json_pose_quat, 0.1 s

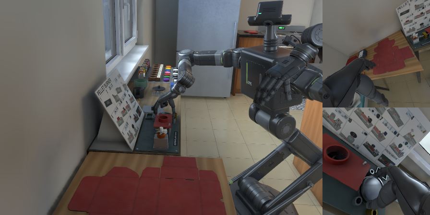R 489 -203 40, 1 0 -100, 94 -35 1, 75, tips 14 -1 125, 24 89 126, 7 89 125, -10 43 56, -22 42 51. L 328 429 333, 0 0 -100, -100 0 0, 96, tips 15 12 123, 21 -106 124, 4 -106 125, -13 -107 122, -28 -104 102. Base. Camera 922 1155 630, -27 -89 -36, -96 28 2
{"right": {"position": [0.489, -0.203, 0.040], "rotation": [0.001, 0.822, 0.570, 0.003], "gripper": 0.075, "thumb": [0.014, -0.001, 0.125], "index": [0.024, 0.089, 0.126], "middle": [0.007, 0.089, 0.125], "ring": [-0.010, 0.043, 0.056], "little": [-0.022, 0.042, 0.051]}, "left": {"position": [0.328, 0.429, 0.333], "rotation": [0.001, 0.707, -0.707, 0.000], "gripper": 0.096, "thumb": [0.015, 0.012, 0.123], "index": [0.021, -0.106, 0.124], "middle": [0.004, -0.106, 0.125], "ring": [-0.013, -0.107, 0.122], "little": [-0.028, -0.104, 0.102]}, "base": [0.000, 0.000, 0.000]}

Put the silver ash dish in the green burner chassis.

{"right": {"position": [0.490, -0.202, 0.037], "rotation": [0.001, 0.819, 0.574, -0.002], "gripper": 0.060, "thumb": [0.015, 0.020, 0.126], "index": [0.023, 0.079, 0.126], "middle": [0.006, 0.079, 0.124], "ring": [-0.011, 0.044, 0.055]}}
